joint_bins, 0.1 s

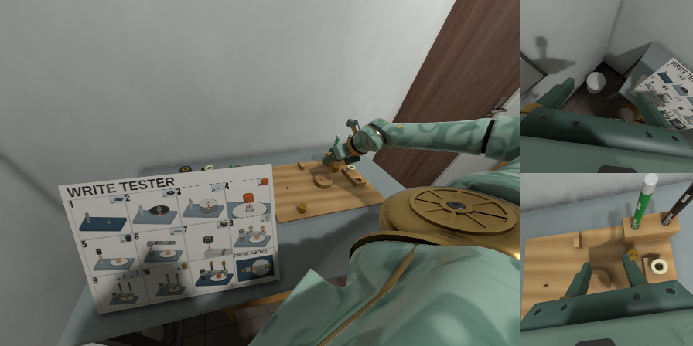R joints 75 115 -91 110 -117 41 20, 333 -640 95, 53 -23 -82, -41 -91 -1, 55. L joints 67 119 -17 130 -87 87 0, 320 391 409, 68 -9 -73, -8 -100 5, 110. Torso joints 355. Base. Head -43 41. Camera 121 -58 501, 56 -52 -65, -68 -73 0

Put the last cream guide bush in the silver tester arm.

128 131 124 117 146 122 111 128 128 128 128 128 128 128 128 255 128 128 128 128 128 128
